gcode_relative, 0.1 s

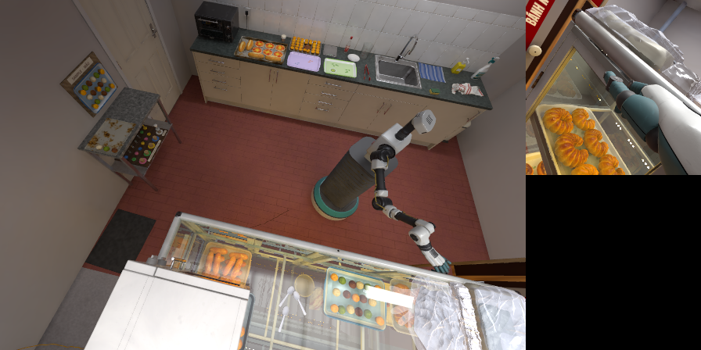R 650 -522 415, 50 -4 -86, 86 -7 51, 0, tips 65 96 79, 23 80 105, 5 84 111, -13 78 106, -31 67 91. Base. Camera 57 -1369 1612, -32 31 -89, 61 79 6

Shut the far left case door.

G91 G1 X-2.9 Y3.0 Z0.2
